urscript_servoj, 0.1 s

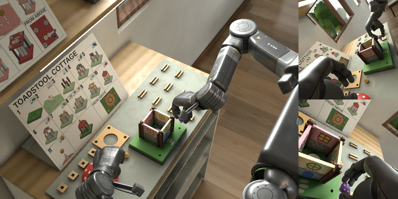R joints 86 28 -94 127 48 -104 113, 390 -78 947, 0 -1 -100, 95 -30 0, 19, tips 15 29 124, 24 63 126, 7 63 125, -10 41 60, -21 40 54. L joints 81 78 -76 109 126 -50 -48, 430 255 1043, 13 -28 -95, -40 86 -31, 20, tips 15 -29 124, 24 -64 125, 6 -65 125, -10 -41 66, -21 -39 60. Torso joints 310. Base. Camera 41 686 2014, 35 -55 -76, -84 -54 0
servoj([1.4968, 0.4969, -1.6442, 2.2217, 0.8424, -1.8163, 1.9740]) # right
rq_move(204) # right
set_thumb([0.015, 0.029, 0.124]) # right
set_index([0.024, 0.063, 0.126]) # right
set_middle([0.007, 0.063, 0.125]) # right
set_ring([-0.010, 0.041, 0.060]) # right
set_little([-0.021, 0.040, 0.054]) # right
servoj([1.4064, 1.3630, -1.3293, 1.8963, 2.2037, -0.8793, -0.8345]) # left
rq_move(201) # left
set_thumb([0.015, -0.029, 0.124]) # left
set_index([0.024, -0.064, 0.125]) # left
set_middle([0.006, -0.065, 0.125]) # left
set_ring([-0.010, -0.041, 0.066]) # left
set_little([-0.021, -0.039, 0.060]) # left
set_torso([0.310])
set_base([0.000, 0.000, 0.0000])

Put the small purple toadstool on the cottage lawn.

servoj([1.5199, 0.4550, -1.7038, 2.1939, 0.8458, -1.7839, 2.0307]) # right
rq_move(244) # right
set_thumb([0.015, 0.035, 0.123]) # right
set_index([0.024, 0.062, 0.125]) # right
set_middle([0.006, 0.061, 0.125]) # right
servoj([1.4068, 1.3617, -1.3299, 1.8980, 2.2016, -0.8775, -0.8311]) # left
set_middle([0.006, -0.065, 0.126]) # left
set_ring([-0.010, -0.041, 0.065]) # left
set_little([-0.021, -0.039, 0.059]) # left
set_base([0.000, 0.000, -0.0001])
